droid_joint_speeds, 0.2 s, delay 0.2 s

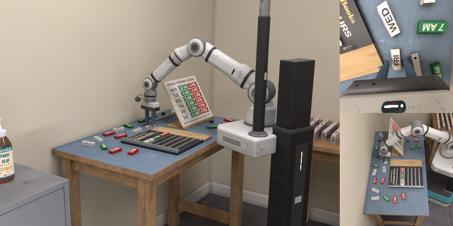R joints -27 54 78 0 48 106, 639 290 36, 0 0 -100, 98 19 0, 40. Torso joints 545. Base. Camera -1410 1519 669, 81 -54 -24, -55 -83 0

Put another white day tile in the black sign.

[0.00, 0.03, 0.00, 0.00, -0.03, 0.00, 0.64, 0.000, 0.000, 0.000, 0.00]
